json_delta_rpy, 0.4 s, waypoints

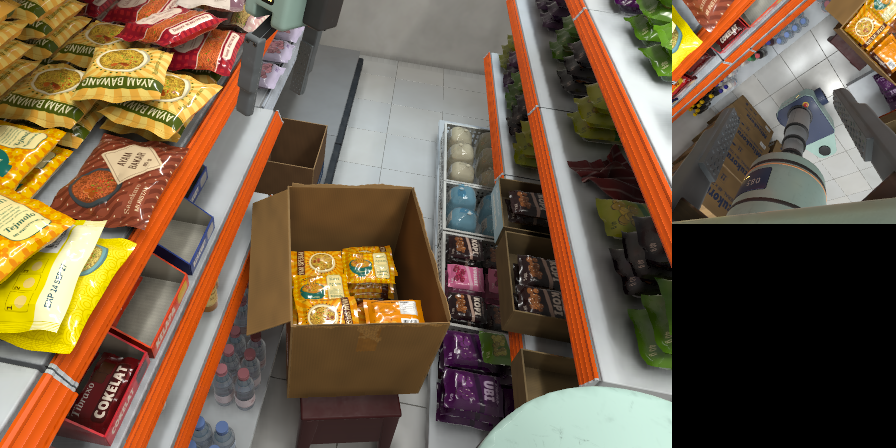R 397 -372 1244, 16 11 -98, -42 -89 -17, 80. Camera 279 101 1543, 5 -70 -71, -98 -16 9

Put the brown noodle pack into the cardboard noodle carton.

{"arm": {"position": {"x": 54.6, "y": 14.3, "z": -46.4}, "rotation": {"roll": 12.6, "pitch": -7.0, "yaw": -33.7}}}
